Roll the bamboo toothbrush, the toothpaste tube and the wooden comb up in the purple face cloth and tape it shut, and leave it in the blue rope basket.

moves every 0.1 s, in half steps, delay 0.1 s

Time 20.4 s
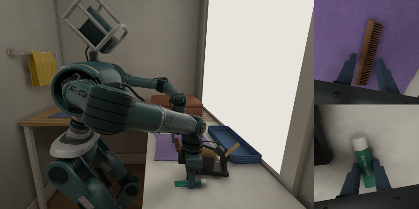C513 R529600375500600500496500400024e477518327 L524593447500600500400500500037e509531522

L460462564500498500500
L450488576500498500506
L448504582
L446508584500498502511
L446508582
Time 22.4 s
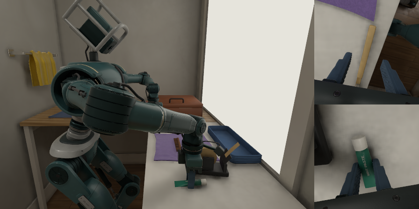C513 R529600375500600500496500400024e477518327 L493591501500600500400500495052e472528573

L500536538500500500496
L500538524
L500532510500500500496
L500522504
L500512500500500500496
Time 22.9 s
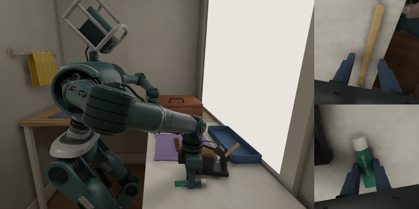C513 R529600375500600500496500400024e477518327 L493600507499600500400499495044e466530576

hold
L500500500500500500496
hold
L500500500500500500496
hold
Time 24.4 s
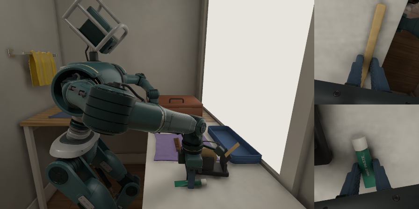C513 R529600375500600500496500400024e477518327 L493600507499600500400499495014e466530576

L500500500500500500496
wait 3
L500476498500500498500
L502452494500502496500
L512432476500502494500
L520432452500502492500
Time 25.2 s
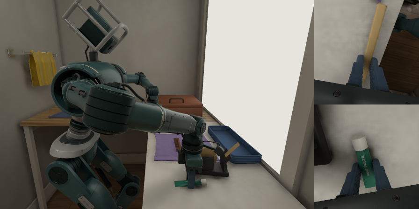C513 R529600375500600500496500400024e477518327 L494592505502600500400502496013e467527575

L532452428500502490500e582486454
L538480412500502490500
L542496402500502492500
L542500400500500490500
L542498402500500490500
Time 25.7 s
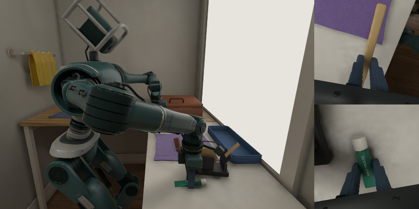C513 R529600375500600500496500400024e477518327 L503586483511599501401511498013e491527557

L540498402498502490500
L542500402498504488500
L542502404500502488500e550500406
L542506404500502490500e542498406
L540514410500502490500
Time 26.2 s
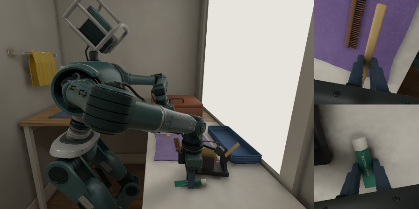C513 R529600375500600500496500400024e477518327 L514586457520598501402520499013e506528532

L530536432500502490500
L520554458500502490500
L510554482
L504542494498500498510
L500522500498500500507
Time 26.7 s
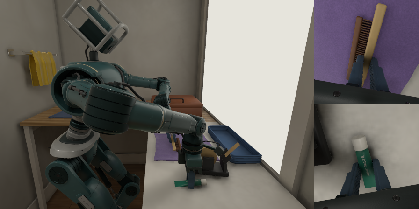C513 R529600375500600500496500400024e477518327 L519597447526597500403526500014e509534521

L500508502500500500500
hold
hold
L500500500
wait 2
R500484500 L500478500
R500468500500502500500 L498454502498500500500
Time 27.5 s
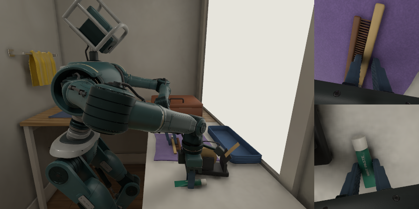C513 R529600375500600500496500400024e477518327 L519598447526597500403526500020e509534521

R500450506500514500500 L490434514492502504500
R498442516500526502500 L478432528484502508503
R498446532498534500500 L464460550478504510500
R496460550498538500500e524476520 L452496568476504512506
R498478562500538500500 L446518578476504512500
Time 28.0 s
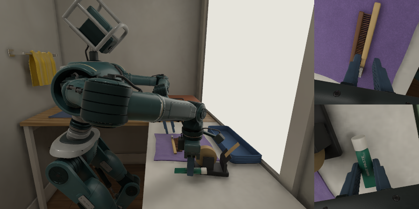C513 R528587380500600500476500403024e478513328 L513585454520597488402520499028e503531540

R498490566500538502500 L448522576476504512505
R496498566500538502500 L452522568476504512500
R496500568500538500500 L458520558476504512506
R496502570502538500500 L468514544476504512500
R496500568502538500500 L478508530478504510500
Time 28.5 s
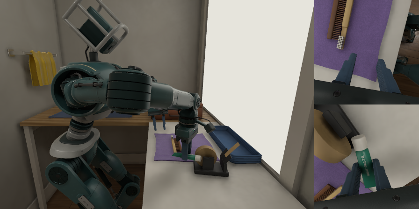C513 R528585397500600499445499417024e489511338 L501590472509594466400509500040e480535566

R498498570502538500500 L488504514486502506500
R500498574502536498500e540490552
R502500576502534498500
R500500572500536498500
R496500568500538500500
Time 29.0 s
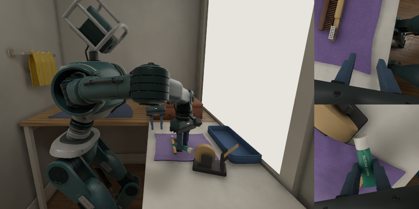C513 R527585415500600500420500440024e499510351 L498590475505591458400506500040e475535570

R496500568500538500500
R498500568502538500500
R498500568502538500500
R496500568500538500500
R496504568500538500500
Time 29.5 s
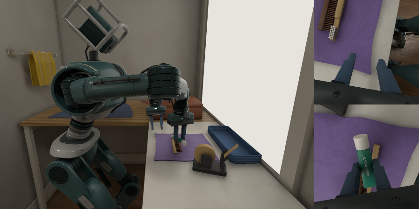C513 R526585433500600500404500472024e506510366 L498590474505591458400505500040e475535570

R498514564500538500500e518502562
R498526556500536500500
R498538538500524500500
R498544520
R500538508
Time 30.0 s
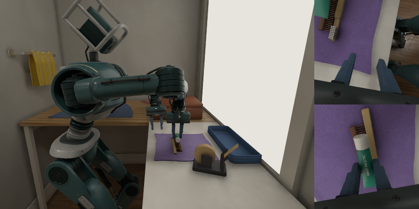C513 R525592447500600500400500499024e509514378 L499590475505591458400506500040e475535570

R500528502500500500511
R500514500
hold
R500500500
hold
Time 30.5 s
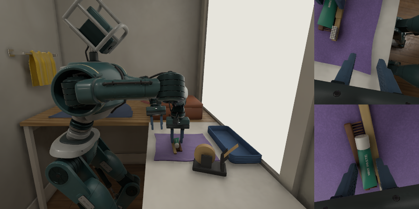C513 R525597448500600500400500500035e510516379 L498590474505591458400506500040e475535570

hold
R500476500
R498452496502500500500
R486436482508500498500
R470440462516500498500
R454468442520500498500 L500500500
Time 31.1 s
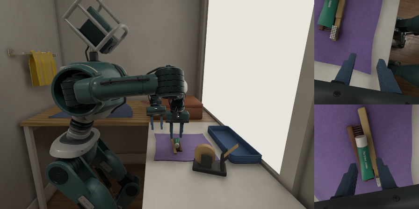C513 R522585444501600506400501499035e507510370 L499590475505591458400505500040e475535570

R442502430524500498503
R436522426524500498500
R438524428524500498500e432522386
R444520434524500498500
R452516444526500498500
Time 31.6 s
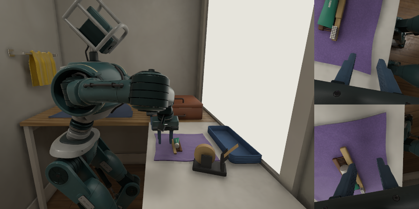C513 R507588426504596527400504500038e491515340 L498590475505591458400506500040e475535570

R462512460526498498500
R474508474522498498503
R488504486514500498500
hold
R500500500
